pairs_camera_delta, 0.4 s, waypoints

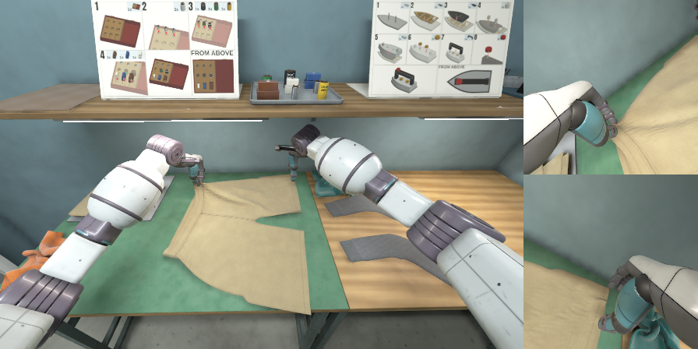R 144 -15 917, 0 80 60, 7 -60 80, 67, tips 21 14 154, 30 100 155, 5 104 154. L -275 29 854, 0 80 61, -9 60 -79, 0, tips 23 -48 152, 30 -68 154, 6 -65 153. Base. Head 0 37. Camera 1403, 0 -80 -60

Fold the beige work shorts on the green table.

R: position x=-3 y=+3 z=+11 rotation rx=+0.2 ry=-0.1 rz=-0.1 grip=+5 thumb thumb_x=+0 thumb_y=-3 thumb_z=+0 index index_x=+0 index_y=+4 index_z=+0 middle middle_x=+0 middle_y=+1 middle_z=+0 | L: position x=+0 y=+0 z=+0 thumb thumb_x=+1 thumb_y=-21 thumb_z=-8 index index_x=-1 index_y=+17 index_z=-7 middle middle_x=+1 middle_y=+5 middle_z=-3
